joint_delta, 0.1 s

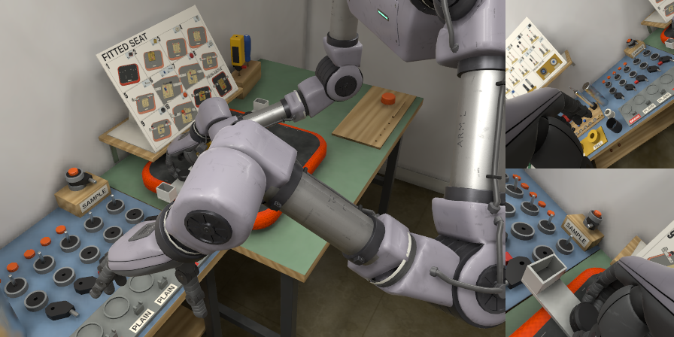R joints -7 1 80 -23 -43 42, 419 -323 78, -1 1 -100, 88 -48 -1, 31, tips 15 23 124, 23 70 126, 5 68 125, -12 43 55, -28 40 51. L joints 10 36 124 52 -89 -18, 475 325 405, 6 7 -100, -74 67 0, 96, tips 15 12 123, 26 -105 124, 5 -106 125, -16 -106 122, -40 -102 103. Torso joints 658. Base. Camera 427 719 893, -15 -77 -62, -98 21 -3

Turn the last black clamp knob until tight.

R540458431318386824485t504531490i499484496m500485494r500499501l500500500 Lt500500500i500500500m500500500l500500500 B500500500
